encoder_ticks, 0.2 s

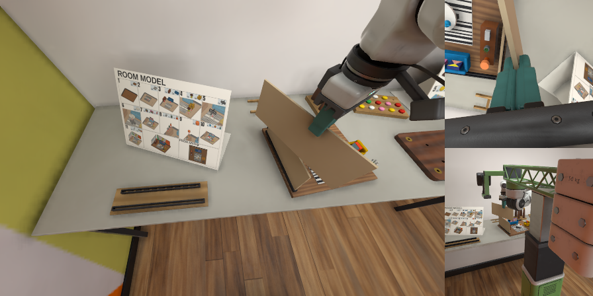R joints 64 94 -77 137 101 -95 44, 717 -29 305, 2 1 -100, -49 87 0, 4. Torso joints 412. Base. Head -3 57. Camera 512 191 560, 54 -3 -84, -5 -100 0
2776,3114,1170,3606,3196,965,2551,4,412,0,0,2048,2014,2700

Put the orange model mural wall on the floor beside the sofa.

2821,3133,1184,3565,3213,961,2577,0,412,0,0,2048,2014,2700
